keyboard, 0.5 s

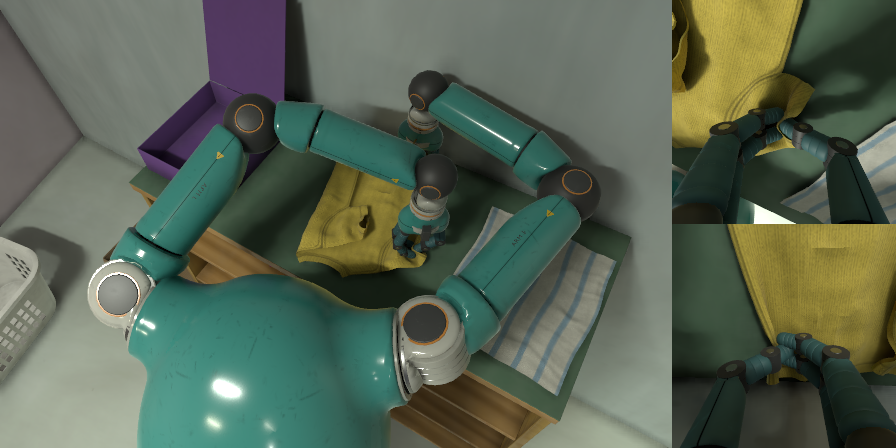R 121 893 735, -3 100 8, -93 -6 37, 0, tips 0 2 140, 12 0 143, -12 1 143. L 106 893 528, -6 100 3, 100 6 0, 0, tips 0 4 141, 12 -8 144, -12 -7 144. Base. Camera 1758, -5 83 55, 100 6 0

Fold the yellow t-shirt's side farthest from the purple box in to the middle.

R> d2 r18 s2 k1 j1 middle 0 -1 0
